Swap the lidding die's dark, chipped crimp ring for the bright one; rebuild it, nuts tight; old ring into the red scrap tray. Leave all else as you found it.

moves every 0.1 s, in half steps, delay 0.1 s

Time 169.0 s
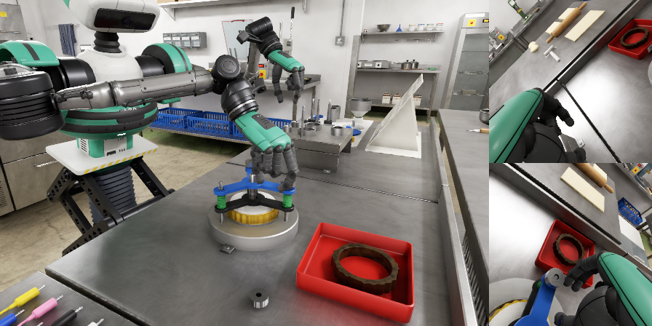C520 R514562387500600500581500442037t515521624i523572626m506573625r490541566l479539559e414520369 L532533470505600496423507563020t515477624i515429626m506456574r490459566l478461559e498536556

hold
hold
R540500481
R575500468
R568500493
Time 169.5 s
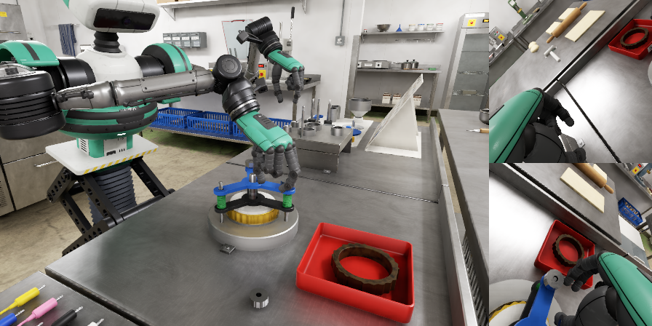C520 R516562385500600500581500442037t515521624i523573625m506573625r490541566l479539559e416520370 L531533470506600496423507563020t515477624i515429626m506456574r490459566l478461559e498536556

R544500527
R534500544
R529500555t510504501
R497498571t518506501
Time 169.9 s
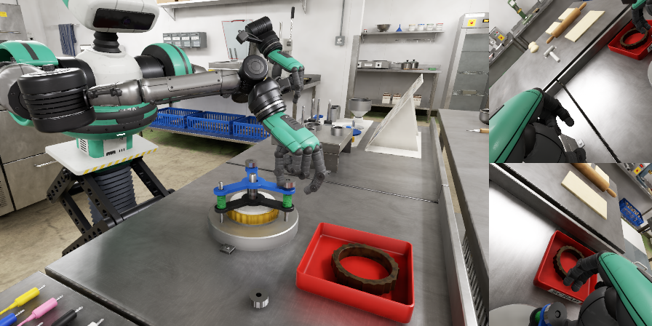C520 R526562385499600500581501442042t501516623i523573625m506573625r490541566l479539559e424520378 L531533470506600496423507563020t515477624i515429626m506456574r490459566l478461559e498536556

R461498572t523514501
R444500521t507507500
R446500471t498501500e456510459
R452500442t495498500
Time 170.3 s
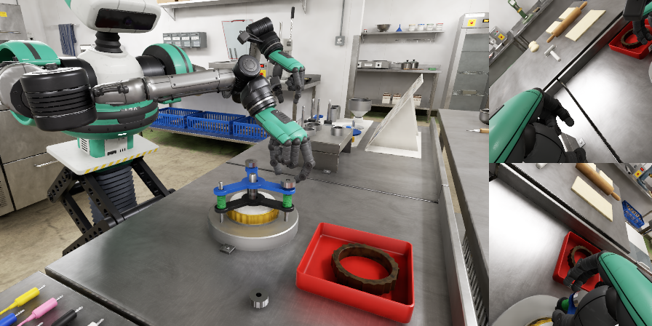C520 R522562397500600500582500443036t520522624i523573625m507574625r490541566l479539559e423519376 L532533471505600496423507563020t515477624i515429626m506456574r490459566l478461559e498536556

R461502428m497491499
R504502435i498494499m498486498
R553500455i498490499m500496499
R562500496i500497500m500500499
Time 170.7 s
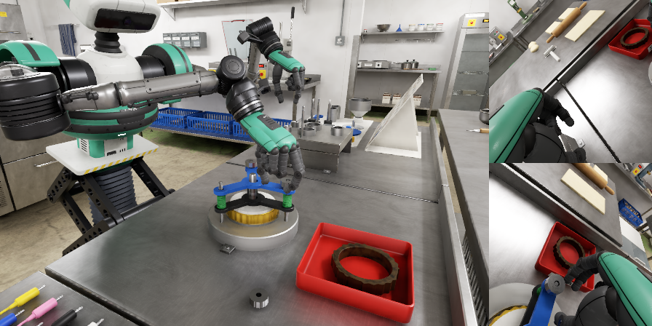C520 R517562385500600500582500442038t515521624i524575626m506573625r490541566l479539559e416521370 L532533470506600496423507563020t515477624i515429626m506456574r490459566l478461559e498536556

R546500528i500499500m500502500
R534500544i500501500
R529498553t510503501
R497498569t518508501
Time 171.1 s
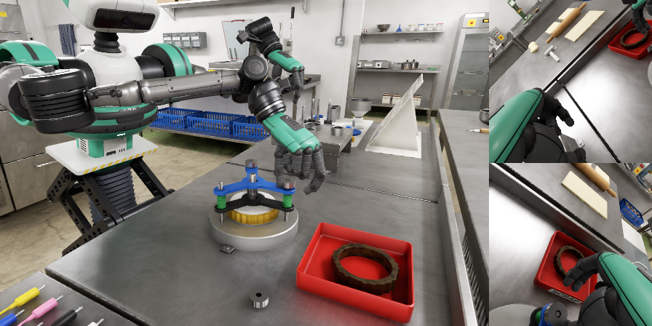C520 R526562386499600500581501442044t501514623i524572625m506573625r490541566l479539559e424520378 L531533470506600496423507563020t515477624i515429626m506456574r490459566l478461559e498536555

R460500566t518515501
R442502520t505506500
R446498469t498501500
R452498442t496498500
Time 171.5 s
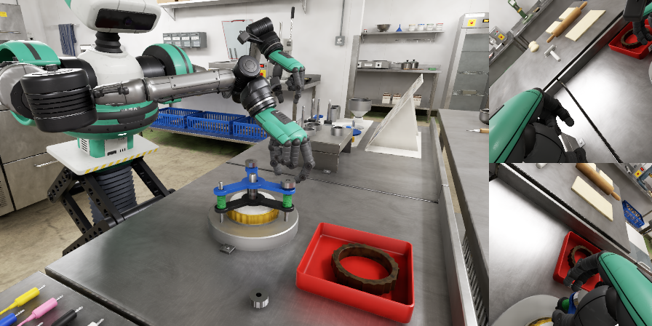C520 R522562397500600500582500443036t520522624i524573625m507574625r490541566l479539559e423520376 L532533471505600496423507563020t515477624i515429626m506456574r490459566l478461559e498536556

R461502430m497490498
R504502437t498499500m498487498
R553500455i498490499m500496500
R564500494i500497500m500500501
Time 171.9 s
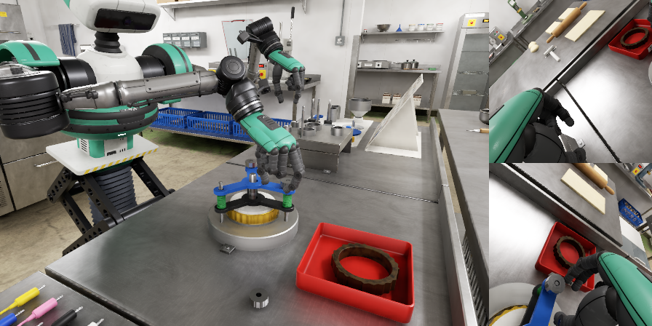C520 R517562385500600500582500442038t516521624i524575625m506573625r490541566l479539559e416520370 L532533470506600496423507563020t515477624i515429626m506456574r490459566l478461559e498536556

R546502528i500499500m500502500
R534500544i500501500
R530498549t510503501
R509498541t518507501
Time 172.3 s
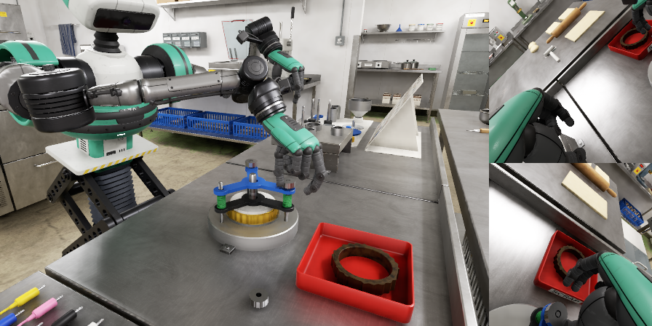C520 R526562386499600500581501442043t501514623i524572625m506573625r490541566l479539559e424520378 L531533470506600496423507563020t515477624i515429626m506456574r490459566l478461559e498536555

R483498522t520515501
R465500496t509510499
R466498484t499502500
R478496487t495499500
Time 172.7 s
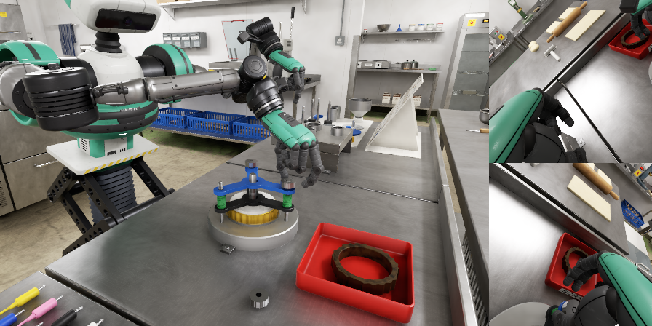C520 R525562392500600500582500442036t520522624i524573625m506573625r490541566l479539559e423519377 L532533471505600496423507563020t515477624i515429626m506456574r490459566l478461559e498536556

Rt495498500
hold
R500500502t499499500
hold
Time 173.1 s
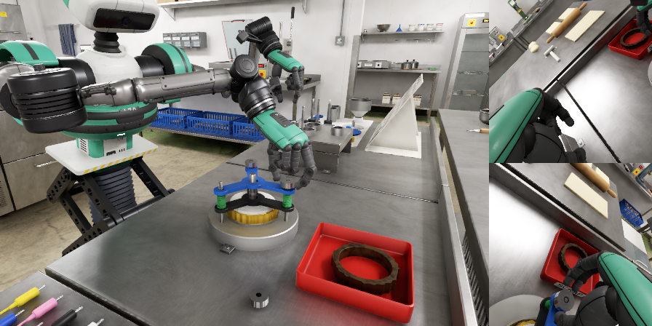C520 R522562390500600500581500442037t515521624i524573625m506573625r490541566l479539559e421519374 L532533470506600496423507563020t515477624i515429626m506456574r490459566l478461559e498536556

R498496498t500496500i500503500m500503500
R500486500
R499472496
R493466481500498500500
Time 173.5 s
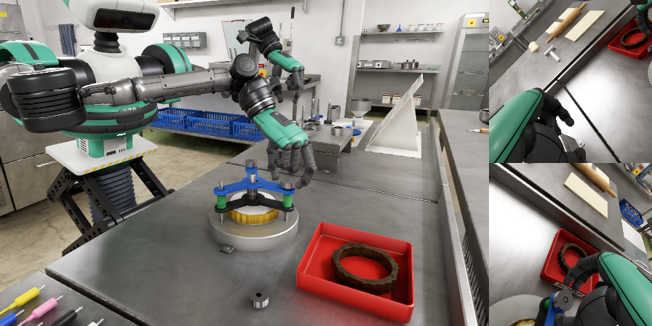C520 R522561389500600500581500442042t515518624i524575625m506575625r490541566l479539559e421519374 L532533470506600496423507563020t515477624i515429626m506456574r490459566l478461559e498536556

R484468458500494500500
R475482435500492500500
R471494417500492500500
R468500409500492500500
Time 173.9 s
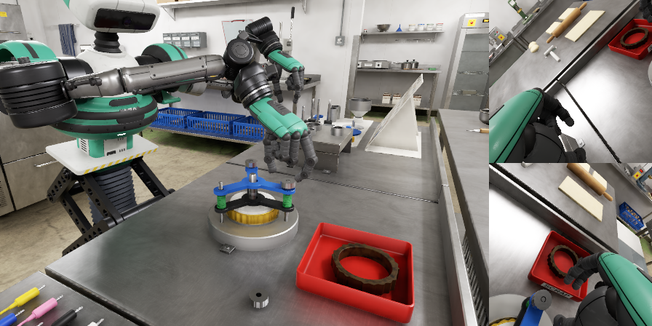C520 R519555381500600500583500445044t515517624i524576625m506576625r490541566l479539559e417517371 L532533470505600496423507563020t515477624i515429626m506456574r490459566l478461559e498536556

R468502407500490500500
R468502407500490500500
R468502409500490498500
R468512411500490498500
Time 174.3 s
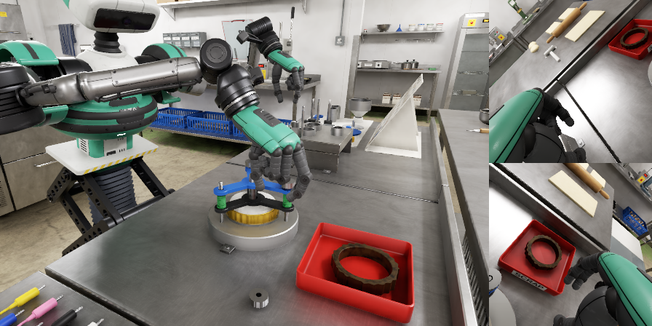C520 R513555362499600500587501451044t515517624i524576625m506576625r490541566l479539559e407518365 L532533470505600496423507563020t515477624i515429626m506456574r490459566l478461559e498536556

R471526417500490500500
R477552434500492500500
R484572456
R491588475
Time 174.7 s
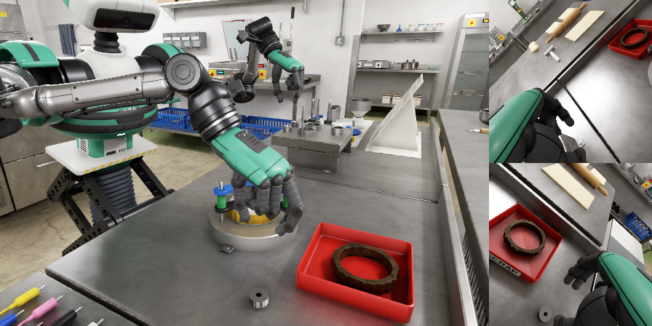C520 R507561345500600500590500457044t515517624i524576625m506576625r490541566l479539559e400522361 L532533470506600496423507563020t515477624i515429626m506456574r490459566l478461559e498536556

R497586492
R500566498
R500542500
R500518500
